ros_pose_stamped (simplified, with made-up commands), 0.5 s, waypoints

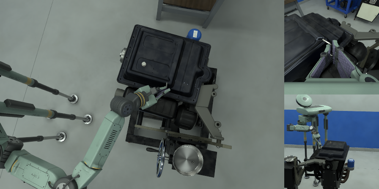R 394 729 1020, 11 81 -58, 99 -14 0, 4. Camera 476 552 1885, -14 9 -99, 56 83 0
pose: {position: {x: 0.3943, y: 0.7288, z: 1.0201}, orientation: {x: -0.672, y: -0.583, z: -0.344, w: 0.302}}
gripper: {position: 0.0040}

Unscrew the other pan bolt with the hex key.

pose: {position: {x: 0.4003, y: 0.7309, z: 1.0202}, orientation: {x: -0.467, y: -0.757, z: -0.237, w: 0.390}}
gripper: {position: 0.0000}
